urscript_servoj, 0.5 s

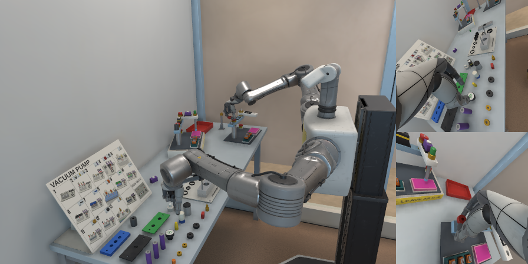R joints 82 105 -94 119 59 -60 84, 565 -574 941, 2 0 -100, 78 -62 1, 10, tips 17 32 122, 18 69 123, 7 48 68, -12 46 60. L joints 55 97 -51 120 112 -50 -20, 545 376 932, 0 0 -100, -59 81 0, 18, tips 15 -27 134, 17 -75 135, 7 -47 80, -11 -44 71. Torso joints 597. Base. Camera 145 1240 1583, 31 -88 -36, -95 -31 -5
servoj([1.4374, 1.8333, -1.6477, 2.0814, 1.0281, -1.0550, 1.4652]) # right
rq_move(229) # right
set_thumb([0.017, 0.032, 0.122]) # right
set_index([0.018, 0.069, 0.123]) # right
set_middle([0.007, 0.048, 0.068]) # right
set_ring([-0.012, 0.046, 0.060]) # right
servoj([0.9528, 1.6923, -0.8861, 2.0973, 1.9592, -0.8811, -0.3531]) # left
rq_move(211) # left
set_thumb([0.015, -0.027, 0.134]) # left
set_index([0.017, -0.075, 0.135]) # left
set_middle([0.007, -0.047, 0.080]) # left
set_ring([-0.011, -0.044, 0.071]) # left
set_torso([0.597])
set_base([0.000, 0.000, 0.0000])

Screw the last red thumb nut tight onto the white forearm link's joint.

servoj([1.3925, 1.8948, -1.6141, 1.8388, 1.1452, -1.0366, 1.3355]) # right
rq_move(255) # right
set_thumb([0.017, 0.040, 0.120]) # right
set_index([0.019, 0.062, 0.120]) # right
set_middle([0.007, 0.049, 0.068]) # right
servoj([0.9532, 1.6913, -0.8864, 2.0967, 1.9580, -0.8820, -0.3524]) # left
rq_move(210) # left
set_index([0.017, -0.075, 0.136]) # left
set_base([0.000, 0.000, 0.0001])
